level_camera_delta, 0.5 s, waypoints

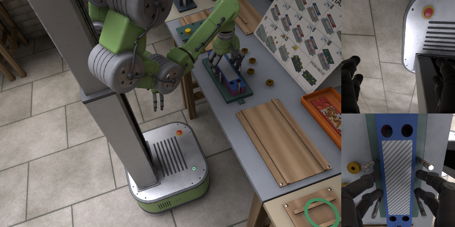R 107 743 781, 1 100 -1, -96 0 -30, 61, tips 19 -38 146, 18 38 147, -18 38 146, -18 -38 146. L -251 1076 952, -27 96 5, 28 12 -95, 126, tips 18 74 147, 18 -74 147, -18 -74 147, -18 74 147. Base. Camera 1601, -12 78 61, 99 15 0

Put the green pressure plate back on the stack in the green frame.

R500462500500500500518t500488500i500511500m500511500r500488500 L500500500500500500500 B500500500
